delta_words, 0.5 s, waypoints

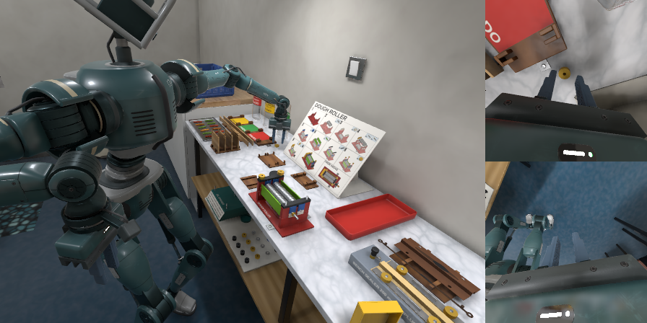R -237 423 332, 1 100 1, -16 1 -99, 25. L 215 558 1281, 1 100 -1, 98 -1 -22, 37. Base. Camera 597, 2 48 88, 100 -4 0

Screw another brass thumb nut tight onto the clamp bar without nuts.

L left 5 down 25 away 1 cw 1 B500500500
